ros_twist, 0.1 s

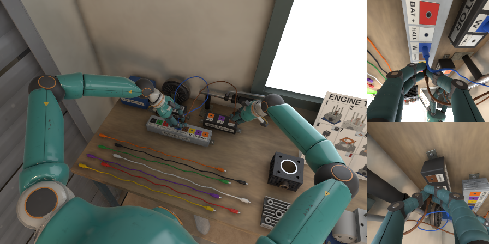R 685 -110 898, 36 47 -81, -92 32 -22, 0, tips 0 -6 144, 12 1 144, -12 14 147. L 584 92 893, 21 -53 -82, 98 10 18, 1, tips 0 5 143, 12 -12 147, -12 -14 148. Base. Camera 5 -138 1685, 57 22 -79, 34 -94 -2

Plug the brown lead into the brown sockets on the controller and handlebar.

right_twist: {linear: {x: -0.002, y: -0.001, z: -0.046}, angular: {x: 0.00, y: 0.00, z: 0.00}}
right_gripper: {position: 0.000}
right_thumb: {thumb_x: 0.000, thumb_y: 0.000, thumb_z: 0.000}
right_index: {index_x: 0.000, index_y: 0.000, index_z: 0.000}
right_middle: {middle_x: 0.000, middle_y: 0.000, middle_z: 0.000}
left_twist: {linear: {x: 0.002, y: -0.002, z: -0.046}, angular: {x: 0.00, y: 0.00, z: 0.00}}
left_gripper: {position: 0.000}
left_thumb: {thumb_x: 0.000, thumb_y: 0.000, thumb_z: 0.000}
left_index: {index_x: 0.000, index_y: 0.000, index_z: 0.000}
left_middle: {middle_x: 0.000, middle_y: 0.000, middle_z: 0.000}
cmd_vel: {linear: {x: 0.000, y: 0.000}, angular: {z: 0.00}}
